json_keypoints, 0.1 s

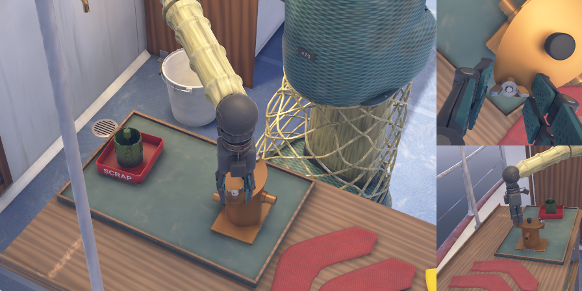R 783 222 1016, 0 1 -100, -72 69 1, 45. Camera 1635 905 2259, -53 -46 -71, -66 75 1
{"arm": {"points": [782.9, 221.4, 1135.7, 806.3, 200.0, 1015.5, 759.7, 244.9, 1015.9]}}

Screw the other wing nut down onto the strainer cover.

{"arm": {"points": [782.9, 220.7, 1134.9, 813.6, 212.4, 1014.7, 751.8, 231.9, 1015.0]}}
